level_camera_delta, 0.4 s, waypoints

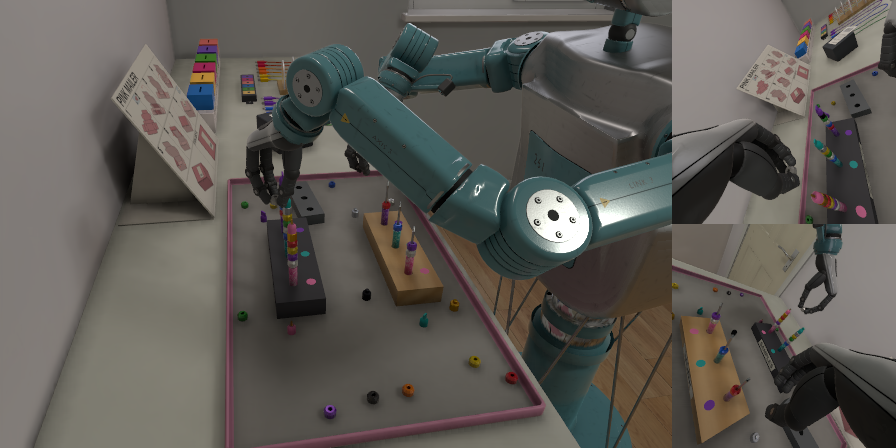R 77 398 840, 0 100 0, -76 0 -65, 27, tips 15 26 125, 24 68 125, 6 68 125. L -79 354 633, -1 100 0, 77 0 -64, 8, tips 15 -35 124, 24 -59 125, 6 -58 125. Base. Camera 547, 1 54 84, 100 -3 0

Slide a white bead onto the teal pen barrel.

R464542583500521500499t500500500i500500500m500500500 L583477538501500500492t500489496i499504499m500507497 B500500500
